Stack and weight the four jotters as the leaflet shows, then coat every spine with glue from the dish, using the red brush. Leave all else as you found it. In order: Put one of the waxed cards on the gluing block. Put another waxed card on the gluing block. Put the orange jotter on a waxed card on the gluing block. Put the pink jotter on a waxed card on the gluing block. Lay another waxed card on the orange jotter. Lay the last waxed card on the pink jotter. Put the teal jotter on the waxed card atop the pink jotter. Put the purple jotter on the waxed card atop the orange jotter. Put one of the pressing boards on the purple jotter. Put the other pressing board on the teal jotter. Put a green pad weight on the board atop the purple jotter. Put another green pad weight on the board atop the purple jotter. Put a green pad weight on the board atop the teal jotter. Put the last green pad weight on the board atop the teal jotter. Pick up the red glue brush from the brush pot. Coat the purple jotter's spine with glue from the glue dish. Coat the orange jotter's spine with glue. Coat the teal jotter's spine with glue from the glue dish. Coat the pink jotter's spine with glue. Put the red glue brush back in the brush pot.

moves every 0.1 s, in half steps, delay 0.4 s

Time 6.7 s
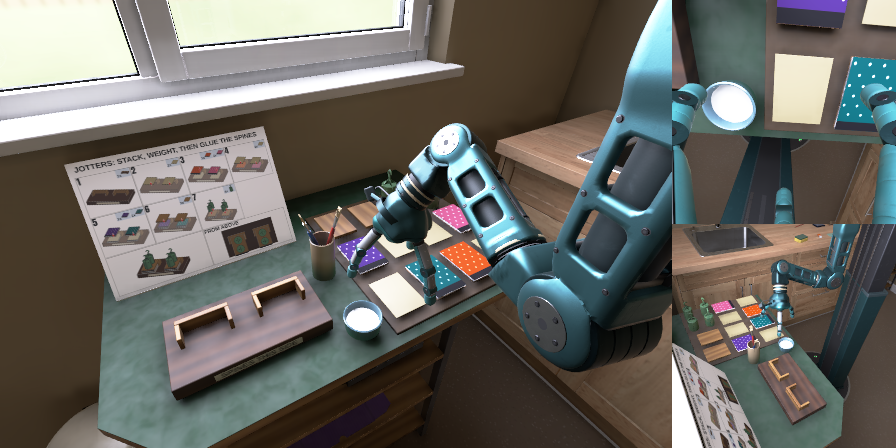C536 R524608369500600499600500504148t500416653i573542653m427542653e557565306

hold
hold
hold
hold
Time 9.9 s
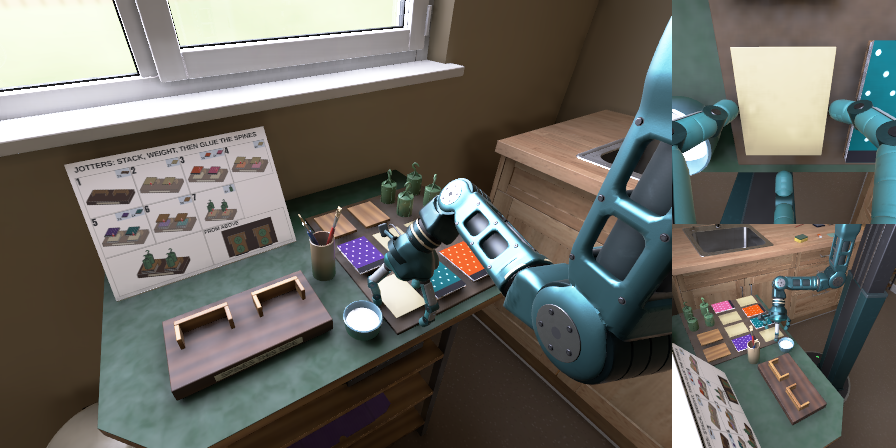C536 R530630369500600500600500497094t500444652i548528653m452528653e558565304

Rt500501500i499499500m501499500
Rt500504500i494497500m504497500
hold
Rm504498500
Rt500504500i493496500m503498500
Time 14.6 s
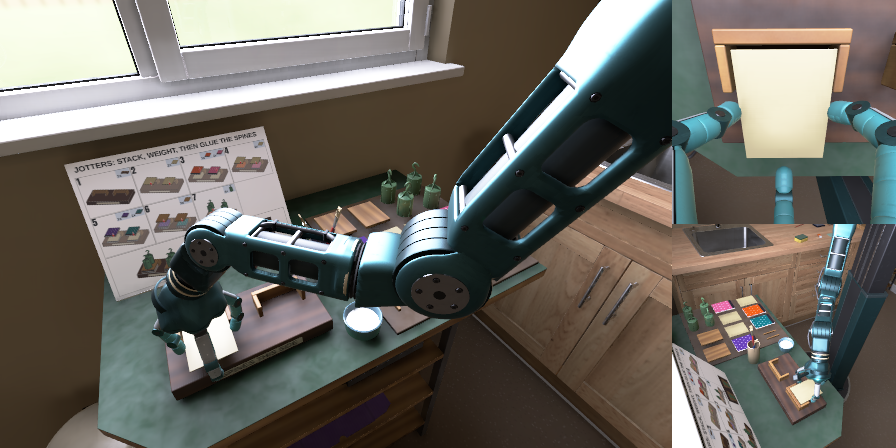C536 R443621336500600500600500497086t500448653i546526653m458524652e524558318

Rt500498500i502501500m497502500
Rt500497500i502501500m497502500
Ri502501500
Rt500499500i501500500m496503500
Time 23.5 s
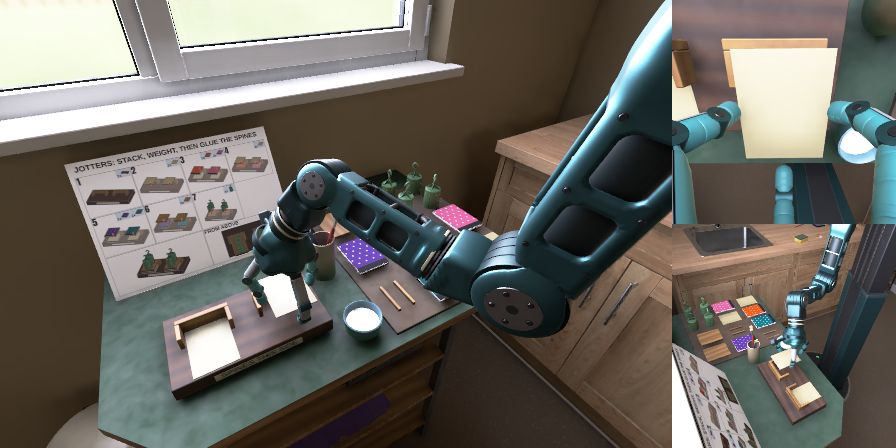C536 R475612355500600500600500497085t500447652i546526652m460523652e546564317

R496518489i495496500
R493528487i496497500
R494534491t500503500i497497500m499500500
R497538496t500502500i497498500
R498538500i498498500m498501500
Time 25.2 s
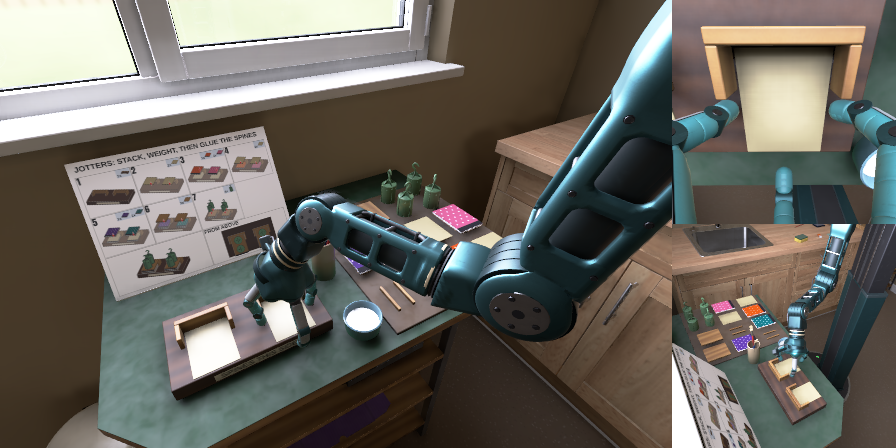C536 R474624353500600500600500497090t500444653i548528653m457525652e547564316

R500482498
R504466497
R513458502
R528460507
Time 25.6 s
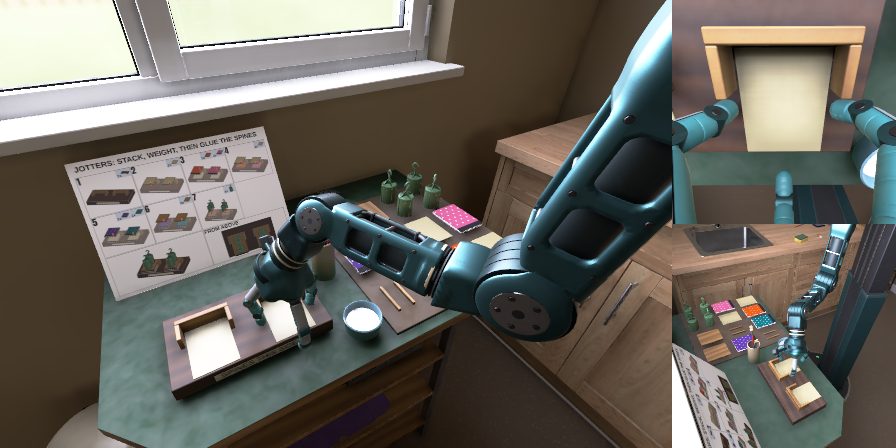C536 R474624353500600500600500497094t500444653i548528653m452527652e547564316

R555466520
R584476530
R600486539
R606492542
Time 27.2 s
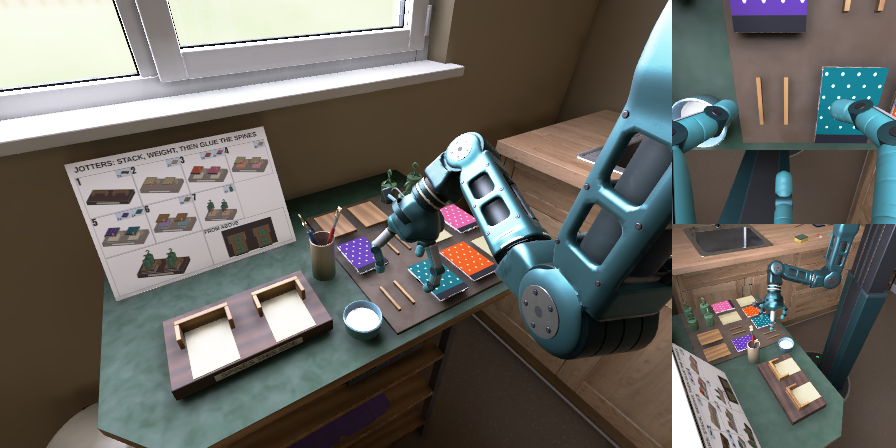C536 R534613376499600500600501497094t500444653i548528653m452528652e557565310

R603514545
R596516540
R571520529
R542522516
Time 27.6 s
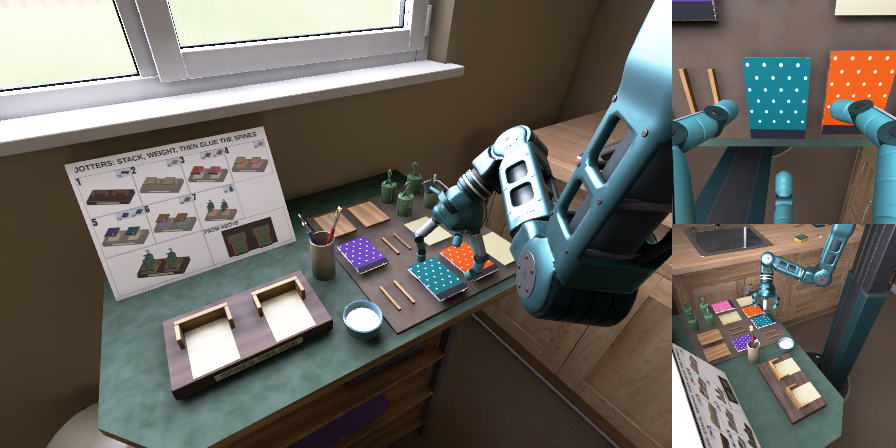C536 R556614385499600500600501497094t500444653i548528653m452528652e559565319

R518514507500500498500
R507504503
R500500500
hold
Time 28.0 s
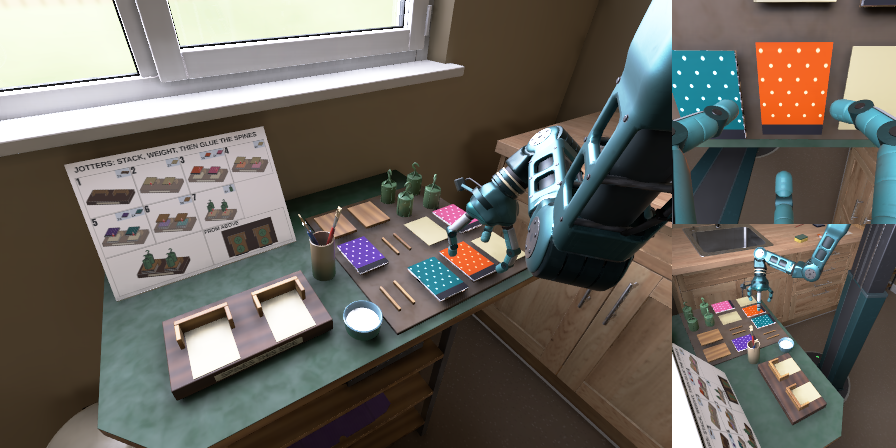C536 R573618392499600500600501497094t500444653i548528653m452528652e566562330

R498502500
R498512502
R498524502
R498534502
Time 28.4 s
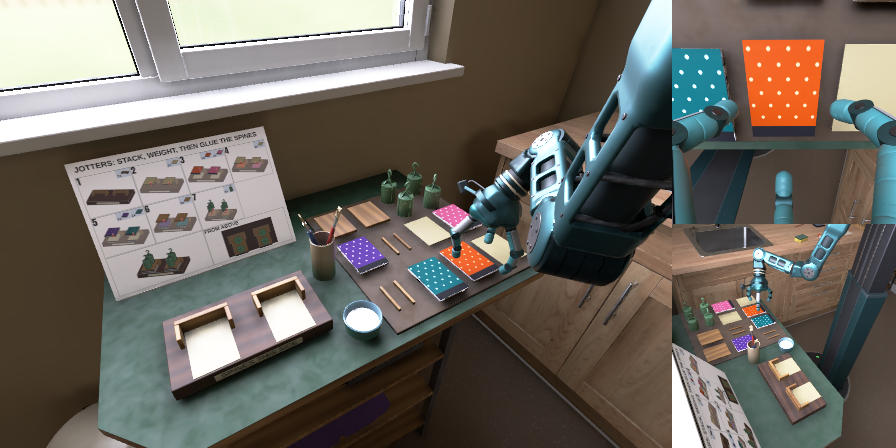C536 R574619393500600500600500497094t500444653i548528653m452528652e567562331

R498542502
R500538500
R500526500
R500512500
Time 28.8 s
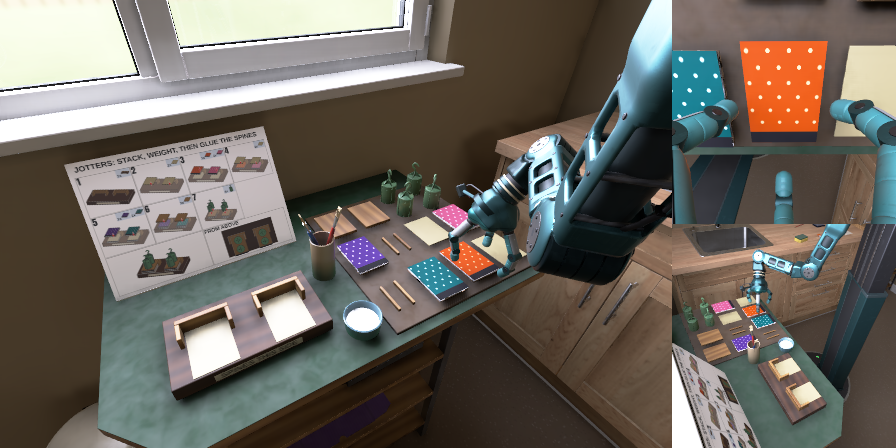C536 R574622393500600500600500497094t500444653i548528653m452528652e567562332

hold
R500500500
Rt500503500i498499500m503498500
Rt500505500i496498500m504497500
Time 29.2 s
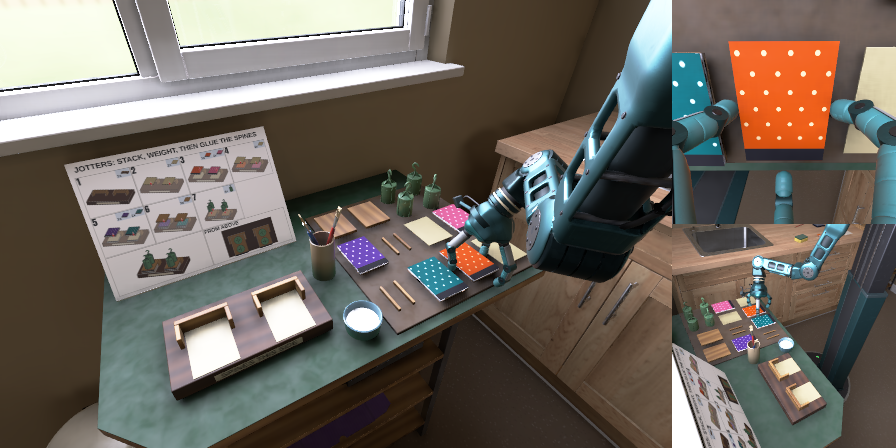C536 R574629393500600500600500497094t500444653i548528653m452528652e567561332

hold
Rt500501500i499499500m501499500
Rt500503500i494497500m505497500
Rt500507499i491495499m508495499
hold
Rt500509499i490494499m507496499
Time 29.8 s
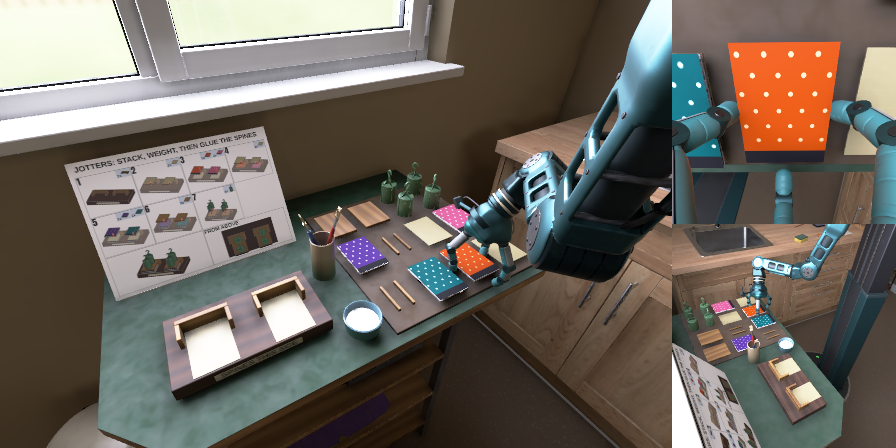C536 R574629393500600500600500497088t500448653i547527653m456526652e567561332

Rt500507499i491495499m503498500
Rt500506500i493496500m499500501
Rt500504500i495497500m497502501
R500496500t500503500i496498500m495503501
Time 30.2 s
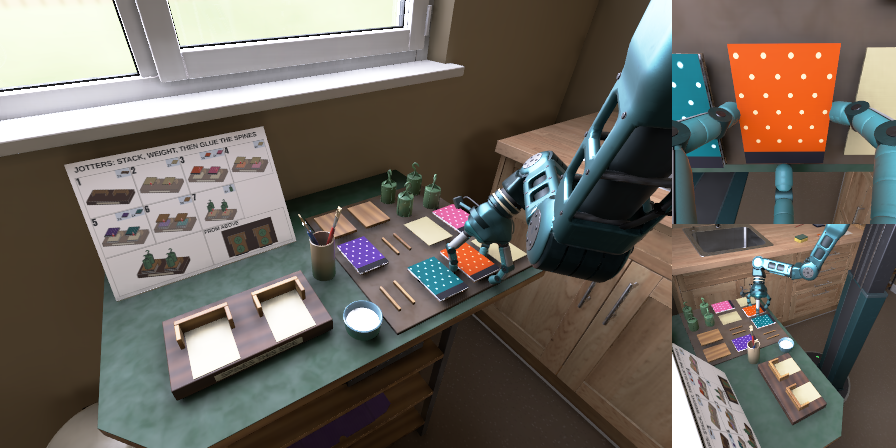C536 R574629393500600500600500497081t500449652i545526652m463521651e567561332

R500482500
R498468500t500503500i497498500m497502500
R493456497
R484454493t500504500i495497500m501500500
R460458482t500507499i492495499m504498499
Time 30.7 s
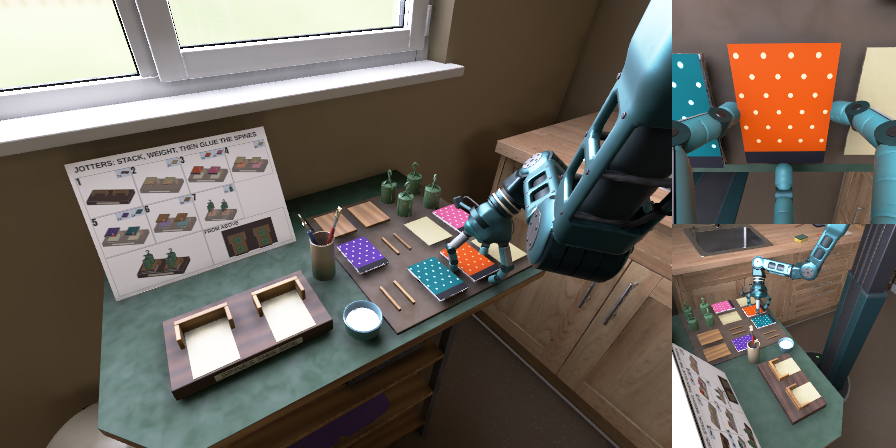C536 R574629393500600500600500497082t500448653i546526653m462522652e567561332

R433466471t500508499i490494499m506497499
R411474461t500507499
R402480458t500505499i493496499m501500500
R397484455t500504500i494497500m497502501
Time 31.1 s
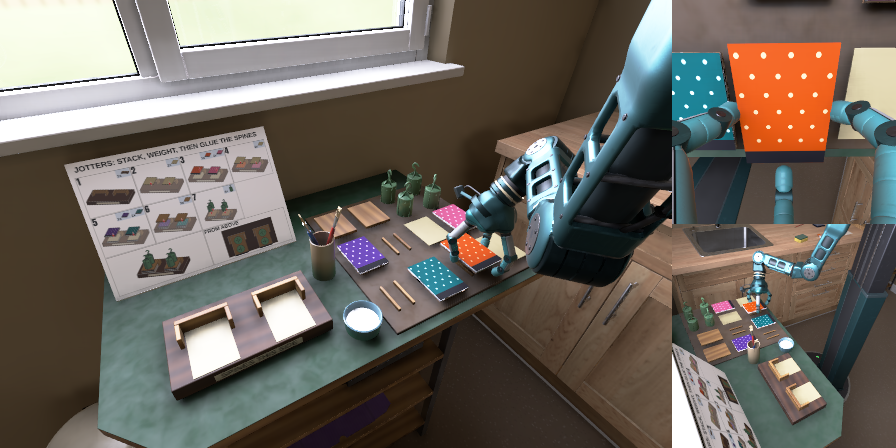C536 R573621393500600500600500497085t500448653i546527653m459523652e566562331

R397486455t500503500i495497500
R397490455t500503500i496498500m496502501
R398490457t500503500
R397492455m498501500
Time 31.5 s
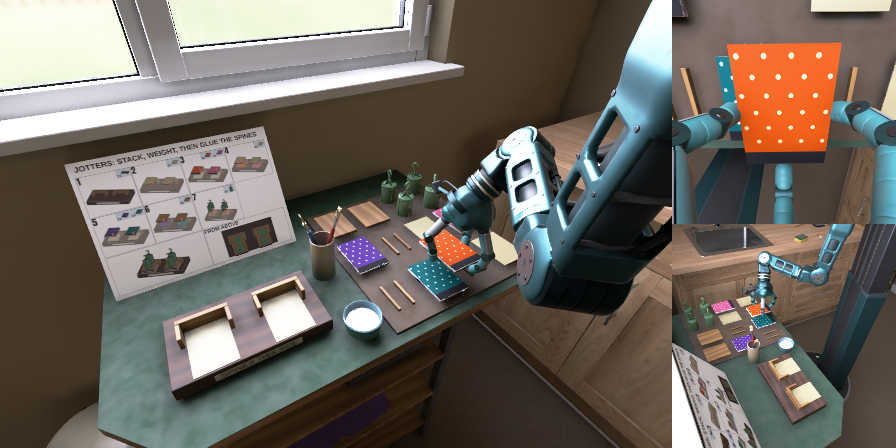C536 R556615385501600500600499497080t500449652i546526653m464521652e560564321

R395492456
R395492456t500505499i494497499m501499499
R396492458t500506499i492496499m504498499
R398494457500498502500t500507499i491495499m504497499
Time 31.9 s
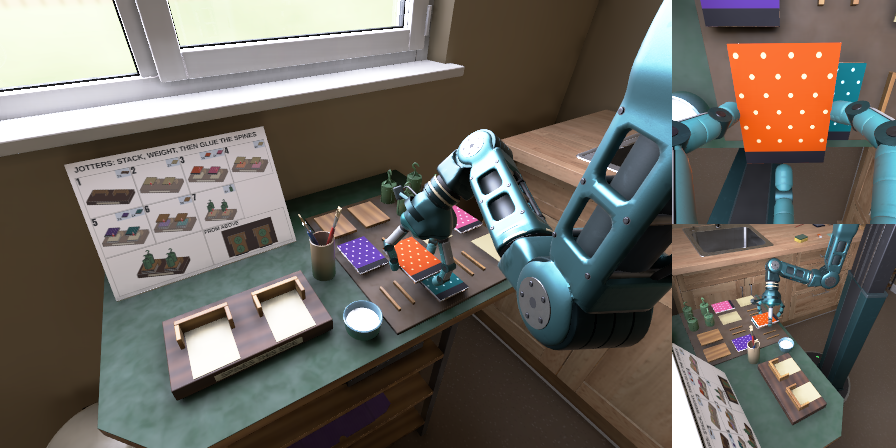C536 R535613376501600500600499497084t500448653i546527653m460523653e557565311

R396494458t500506500i492496500m502499500
R396492458t500505500i494497500m499500500
R395492456t500504500i495497500m497502501
R395494456t500503500i496498500
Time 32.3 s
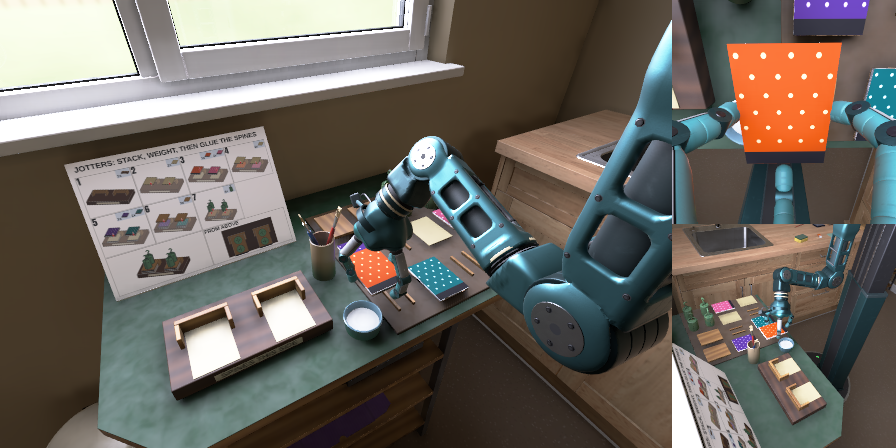C536 R513611367501600500600499497083t500449652i546526652m461522652e558565308

R395496456m497502501
R396496458t500502500m498501500
R395496456t500503500
R395496456t500505499i493496499m502499499
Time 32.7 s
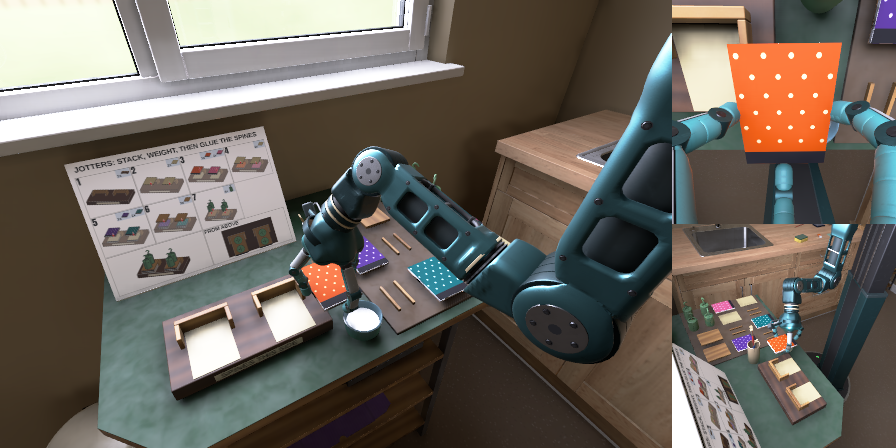C536 R492610357501600500600499498082t500449652i546527653m462522652e555565311

R395498456t500508499i490495499m505497499
R400502457i489494499m506496499
R409508461i491495499m503498500
R433512471t500505500i493496499m499500500
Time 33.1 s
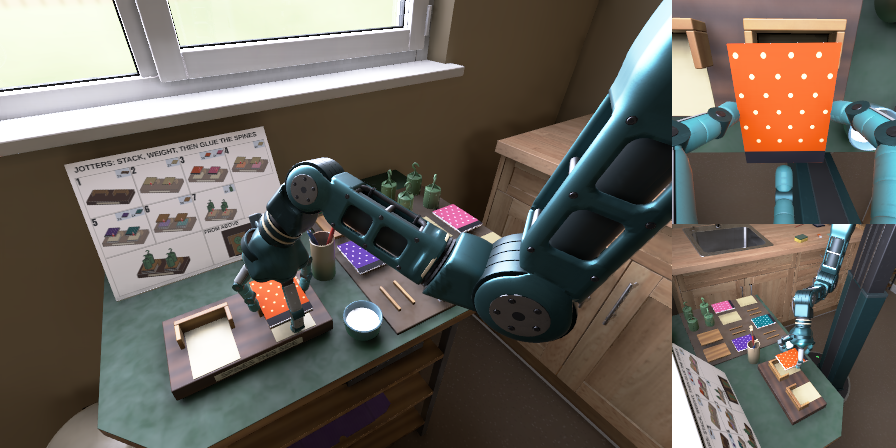C536 R470609348501600500600499498085t500448653i546527653m459523653e544564316

R458514482t500504500i495497500m497502501
R482510491i496498500m496502501
Rt500503500m496502501
R502500502i496498500m497502500
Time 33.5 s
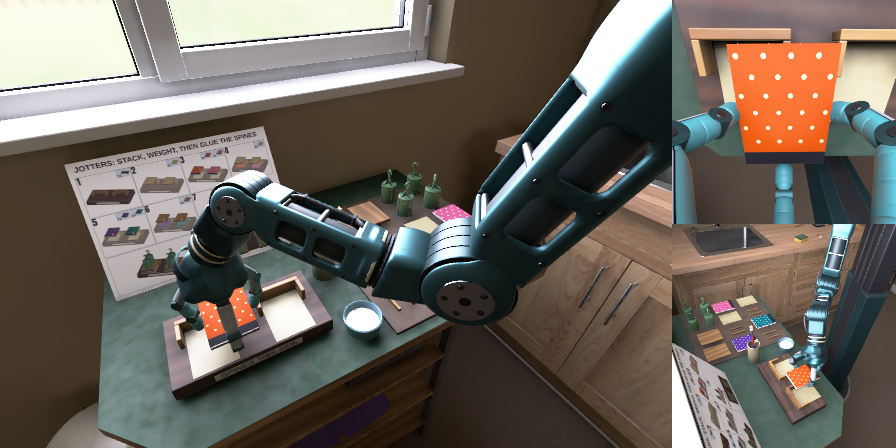C536 R450610339501600500600499498080t500449652i545526653m465520652e529560318

Ri497498500
Rt500504500i495497500m501500500
Rt500507499i491495499m505497499
R500504498t500509499i489494499m507496499
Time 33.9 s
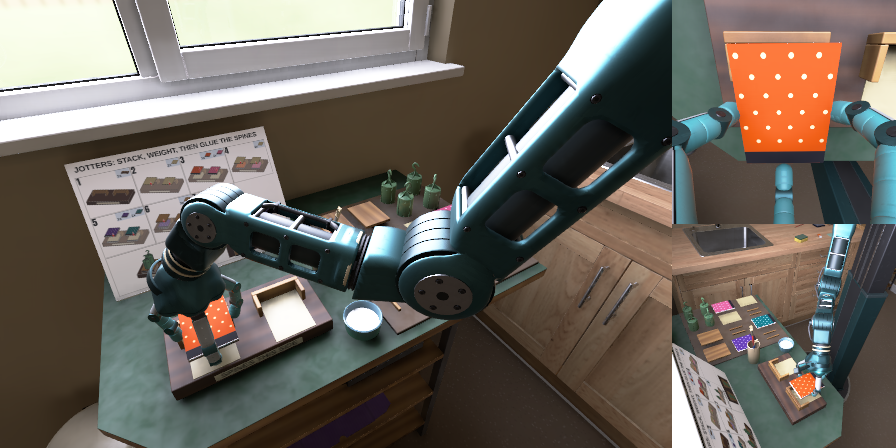C536 R444612337501600500600499498083t500448653i546527653m461523653e525558318

R496514493t500508499m505497499
R496524489500502502500t500506500i492496499m501500500
R494532491t500504499i494497499m497502500
R497538495t500503500i495497500m496503501
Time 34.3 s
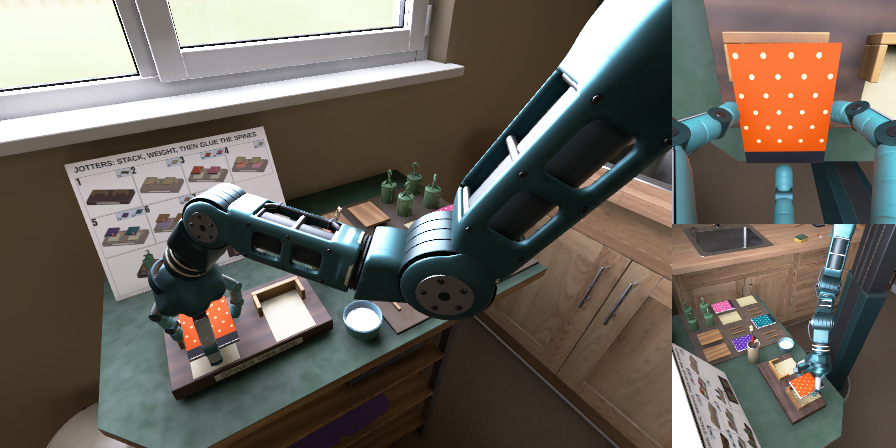C536 R444612337500600500600500498082t500449653i546526653m462522652e525558318

R498538500i496498500m496503501
R500534502t500503500i496498500m497502500
R500526502i496498500m497501500
R500514500t500501500i498499500m499500500
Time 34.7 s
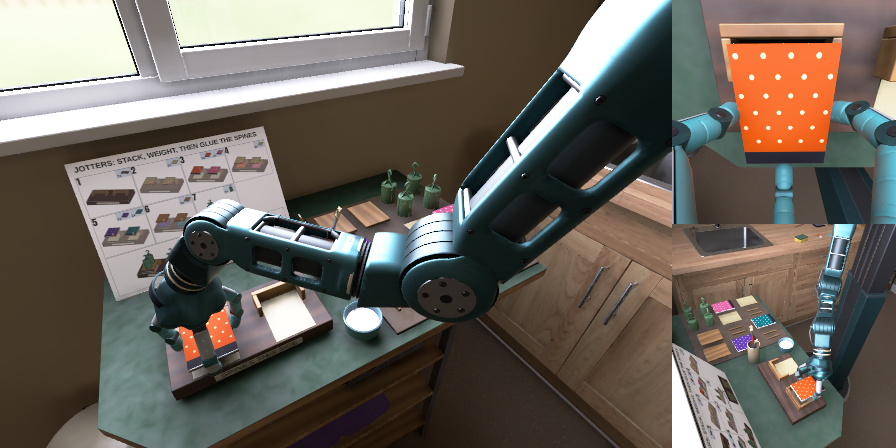C536 R443617335500600500600500497081t500449652i546526652m464521652e525558317

R500506500t500500499i499500500m501499500
Rt500499500i501500500m501500500
Rt500499500i502501500m499500500
Rt500498500i502501500m498501500
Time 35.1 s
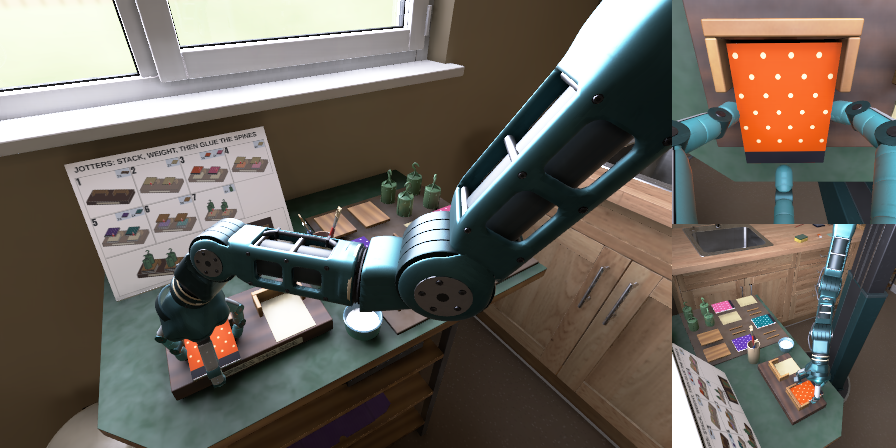C536 R443624335500600500600501497084t500448653i546527653m460523652e524558318

Rt500497500i503502500m497502500
Rt500497500i504502500
Rt500499500i504502500
hold
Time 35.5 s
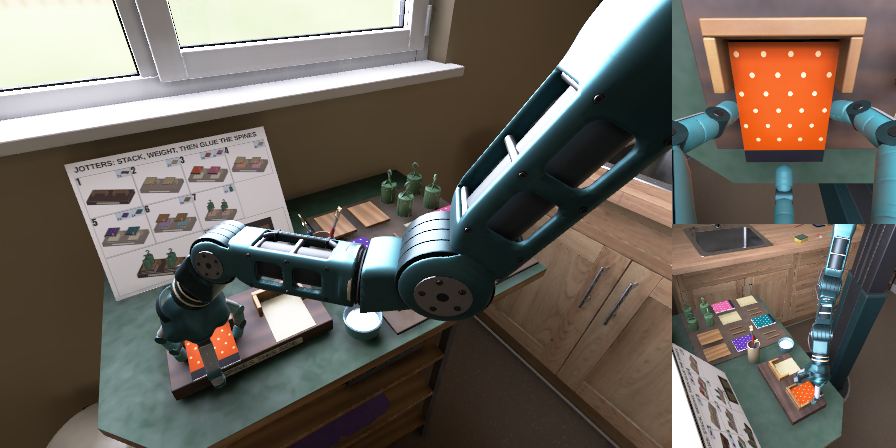C536 R443624335499600500600501497086t500446652i547527653m460523652e524558318

Ri502501500
hold
hold
R500482500
R502466500
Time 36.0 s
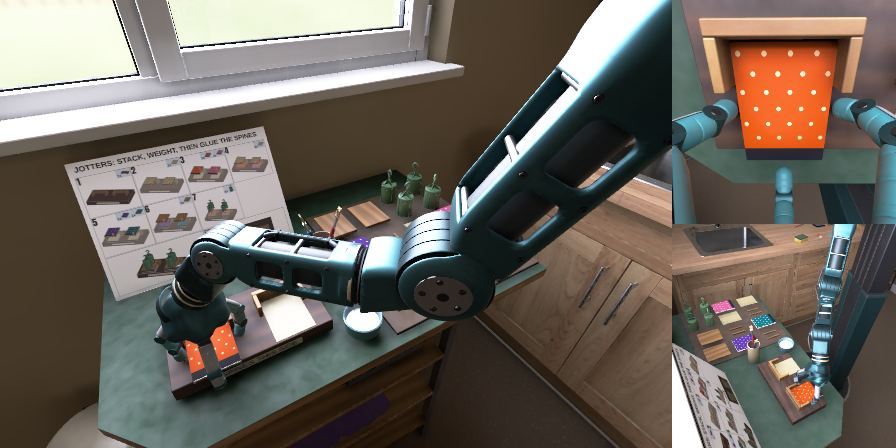C536 R443624335499600500600501497093t500444652i551530653m457525652e524558318

R511458504i498499500m496503500
R525460511i497498500m495503500
R547464531i496498500
R569470549
R586474560
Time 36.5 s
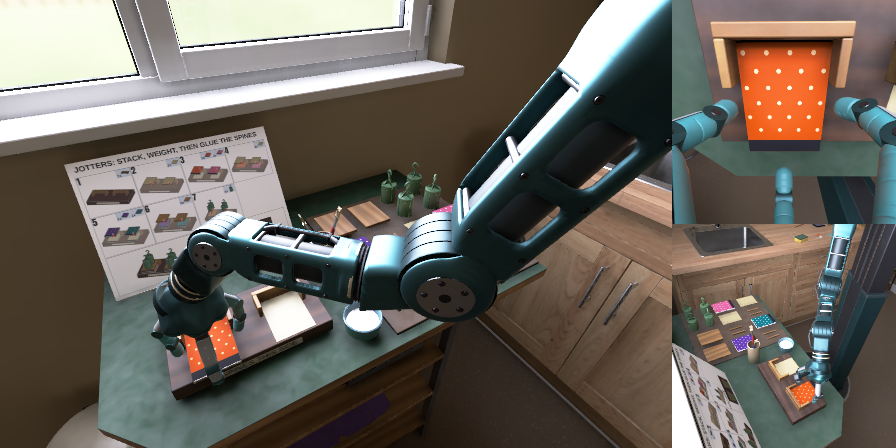C536 R443620335499600500600501497093t500444652i552530653m457525652e525558318

R590478563
R593482565500500498500
R593484567
R591484567
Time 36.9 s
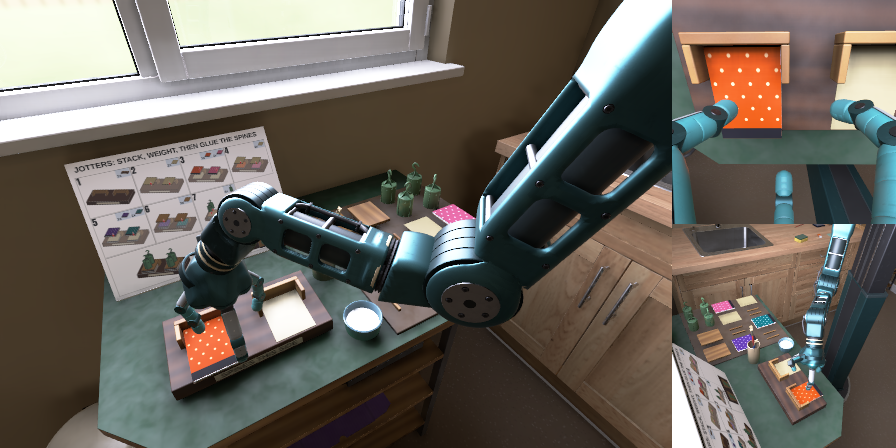C536 R454613343499600500600501497094t500444652i548528653m453527652e532561318

R591486567
R591486567
R593488567
R593488567
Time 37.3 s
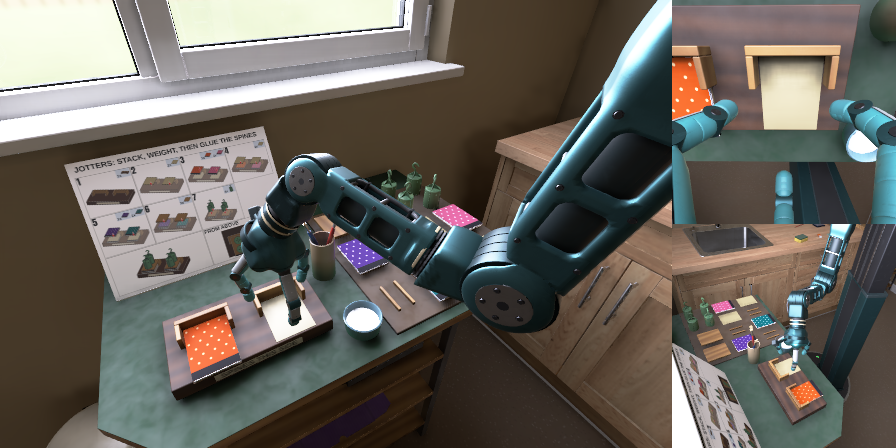C536 R473609356499600500600501497094t500444652i548528653m453527652e543563318

R591488567
R591488567
R591488569
R591488569
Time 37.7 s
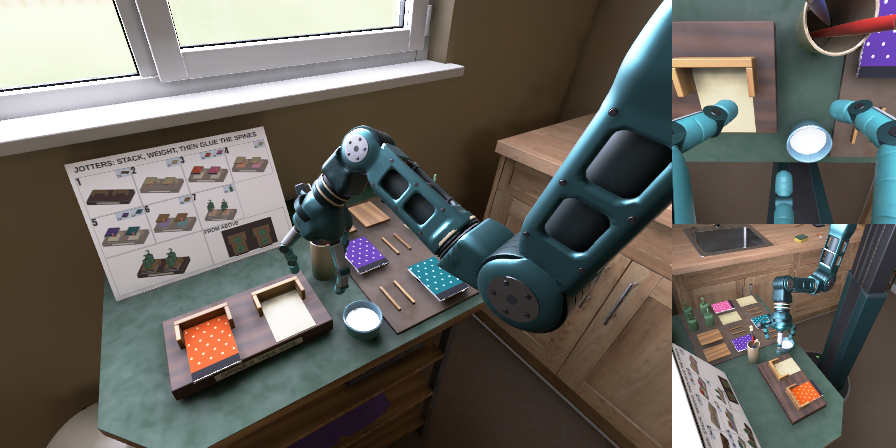C536 R492606370499600500600501497094t500444652i548528653m453527652e549564319

R591488567
R591490567
R591490569
R590490572
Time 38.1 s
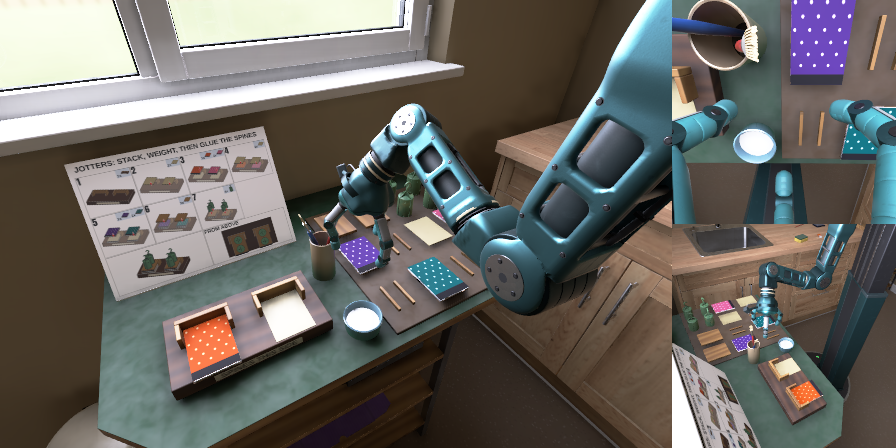C536 R511603384499600500600501497094t500444652i548528653m453527652e552564323

R590490572499500496500
R589488570
R591486569
R591486567
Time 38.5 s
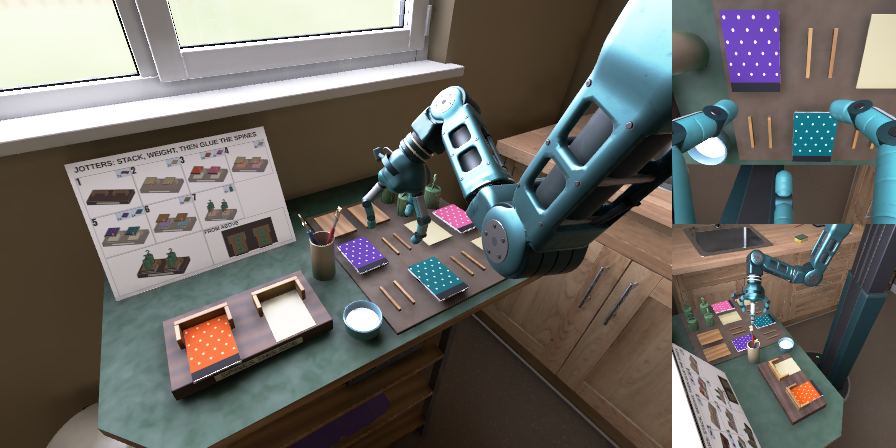C536 R530601398499600500600501497094t500444652i548528653m453527652e554562333

R591486567
R591486567
R591484567
R589486566
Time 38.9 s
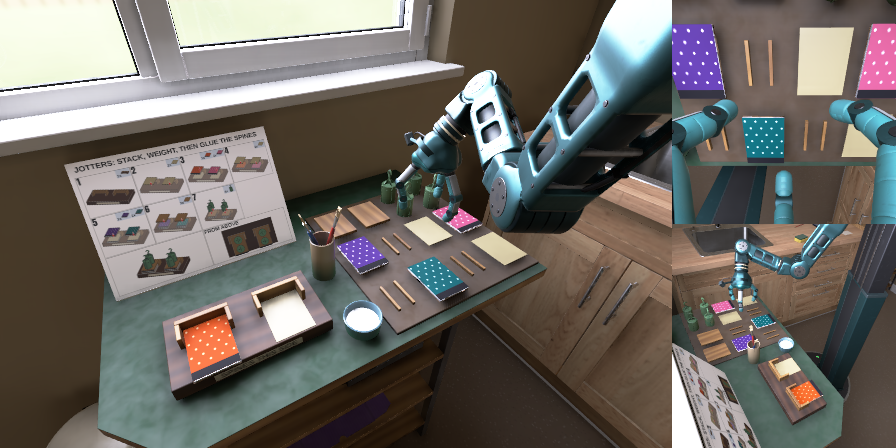C536 R549599413500600499600500497094t500444652i548528653m453527652e560556347

R582486561
R562490547
R541492531
R519496513
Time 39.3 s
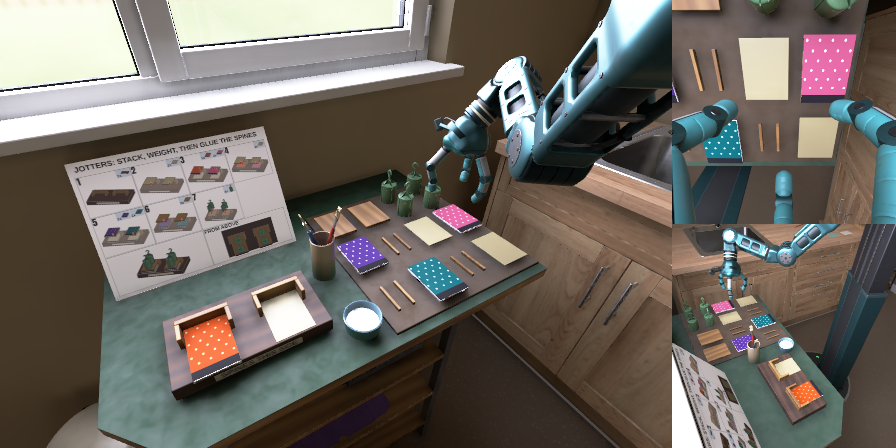C536 R568596427500600499600500497094t500444652i548528653m453527652e569546361

R505498505
hold
hold
hold
